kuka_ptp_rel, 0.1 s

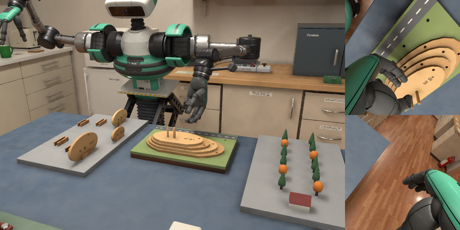R joints 120 86 -66 110 -89 97 -156, 430 -392 324, 0 -1 -100, 100 0 0, 96, tips 15 -12 123, 21 106 124, 4 106 125, -13 107 122, -28 104 102. L joints 104 100 -91 123 -95 61 15, 495 394 115, 91 -18 -36, 36 -3 93, 24, tips 16 -34 123, 21 -73 126, 4 -73 126, -10 -40 66, -21 -39 60. Torso joints 199. Base. Camera 1371 673 453, -87 -34 -35, -36 93 -2

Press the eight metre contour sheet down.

R: PTP_REL {A1 0.04, A2 0.07, A3 0.05, A4 0.09, A5 0.05, A6 0.04, A7 0.03}
L: PTP_REL {A1 0.14, A2 -3.19, A3 1.10, A4 -2.37, A5 1.43, A6 3.34, A7 7.05}
L: GRIP(42.8)
L: SET_thumb({thumb_x -0.5, thumb_y 1.1, thumb_z 0.0})
L: SET_index({index_x 1.0, index_y 2.2, index_z 0.2})
L: SET_middle({middle_x -0.3, middle_y 1.0, middle_z 0.4})
